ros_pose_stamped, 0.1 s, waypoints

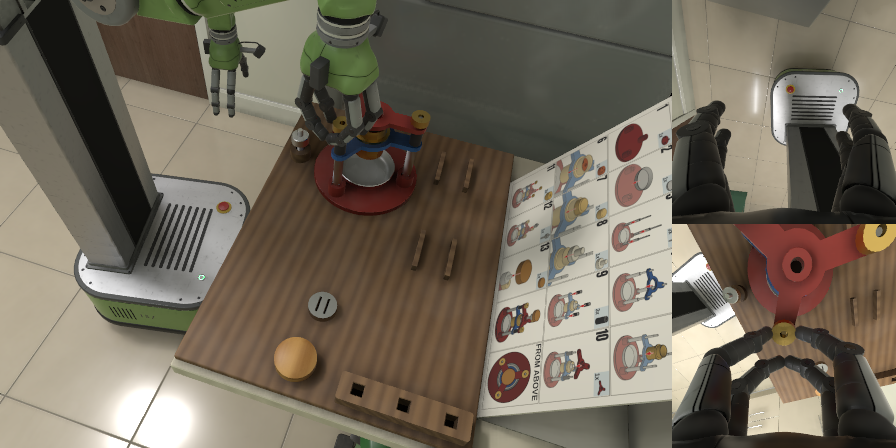R 501 -280 1036, 0 0 -100, 88 -47 0, 22, tips 19 -19 146, 18 20 146, -18 7 142, -18 -6 143. L 208 161 696, 0 0 -100, 0 -100 0, 126, tips 18 74 147, 18 -74 147, -18 -74 147, -18 74 147. Base. Camera 535 -793 1526, -2 58 -81, 99 12 6
right_pose: {position: {x: 0.5006, y: -0.2796, z: 1.0356}, orientation: {x: -0.858, y: -0.513, z: -0.001, w: 0.001}}
right_gripper: {position: 0.0223}
right_thumb: {thumb_x: 0.0187, thumb_y: -0.0188, thumb_z: 0.1464}
right_index: {index_x: 0.0184, index_y: 0.0195, index_z: 0.1464}
right_middle: {middle_x: -0.0184, middle_y: 0.0070, middle_z: 0.1424}
right_ring: {ring_x: -0.0184, ring_y: -0.0062, ring_z: 0.1425}
left_pose: {position: {x: 0.2084, y: 0.1607, z: 0.6957}, orientation: {x: 1.000, y: 0.000, z: -0.001, w: 0.000}}
left_gripper: {position: 0.1261}
left_thumb: {thumb_x: 0.0184, thumb_y: 0.0740, thumb_z: 0.1466}
left_index: {index_x: 0.0184, index_y: -0.0741, index_z: 0.1465}
left_middle: {middle_x: -0.0184, middle_y: -0.0740, middle_z: 0.1466}
left_ring: {ring_x: -0.0184, ring_y: 0.0741, ring_z: 0.1465}
base: {forward: 0.0000, left: 0.0000, turn_left: 0.000}

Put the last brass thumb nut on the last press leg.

right_pose: {position: {x: 0.4964, y: -0.2766, z: 1.0349}, orientation: {x: -0.930, y: -0.368, z: -0.001, w: 0.001}}
right_gripper: {position: 0.0066}
right_thumb: {thumb_x: 0.0181, thumb_y: -0.0088, thumb_z: 0.1425}
right_index: {index_x: 0.0174, index_y: 0.0044, index_z: 0.1411}
right_middle: {middle_x: -0.0184, middle_y: 0.0045, middle_z: 0.1411}
right_ring: {ring_x: -0.0184, ring_y: -0.0040, ring_z: 0.1413}
left_pose: {position: {x: 0.2083, y: 0.1606, z: 0.6960}, orientation: {x: 1.000, y: 0.000, z: 0.000, w: 0.000}}
base: {forward: 0.0000, left: 0.0001, turn_left: 0.000}
